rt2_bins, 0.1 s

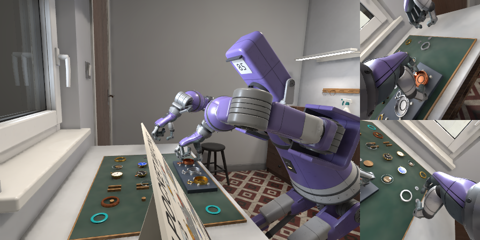R 541 -242 861, 1 1 -100, 99 17 1, 15, tips 18 26 106, 17 69 108, 6 44 74, -10 40 66. L 457 -82 812, 0 0 -100, -90 43 0, 26, tips 17 -19 107, 16 -75 108, 6 -45 63, -10 -42 56. Base. Camera 675 717 1114, -21 -96 -15, -98 21 3

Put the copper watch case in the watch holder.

0 128 128 128 128 128 128 213 128 128 128 128 128 128 128 128 128 128 128 128 128 128 127 128 128 128 226 128 129 128 128 127 128 128 128 128 128 127 128 128 128 128
